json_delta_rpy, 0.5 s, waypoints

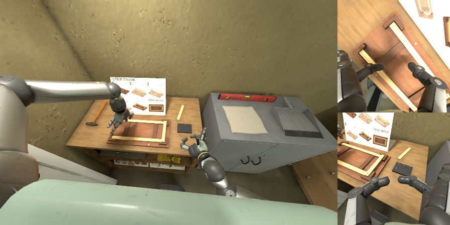R 424 -82 174, 81 34 -47, 43 -90 10, 16, tips 0 -18 129, 23 102 129, 0 16 131, -23 102 129. L 535 345 121, 17 21 -96, 73 -69 -2, 51, tips 0 42 141, 23 -100 131, 0 -27 131, -23 -103 129. Base. Head 5 52. Camera 129 7 767, 62 5 -79, 8 -100 0

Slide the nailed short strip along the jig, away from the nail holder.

{"right": {"position": {"x": -0.1, "y": -0.1, "z": -0.1}, "thumb": {"thumb_x": 0.0, "thumb_y": -0.3, "thumb_z": 0.1}, "index": {"index_x": 0.0, "index_y": -0.1, "index_z": 0.1}, "middle": {"middle_x": 0.0, "middle_y": -0.4, "middle_z": 0.3}, "ring": {"ring_x": 0.0, "ring_y": 0.7, "ring_z": -0.7}}, "left": {"position": {"x": -6.7, "y": -116.7, "z": -10.5}, "rotation": {"roll": -5.5, "pitch": 4.5, "yaw": -19.7}, "grip": 0.26, "thumb": {"thumb_x": 0.0, "thumb_y": -13.6, "thumb_z": -10.8}, "index": {"index_x": 0.0, "index_y": -2.4, "index_z": -1.7}, "middle": {"middle_x": 0.0, "middle_y": 4.1, "middle_z": -0.4}, "ring": {"ring_x": 0.0, "ring_y": 0.0, "ring_z": -0.2}}}
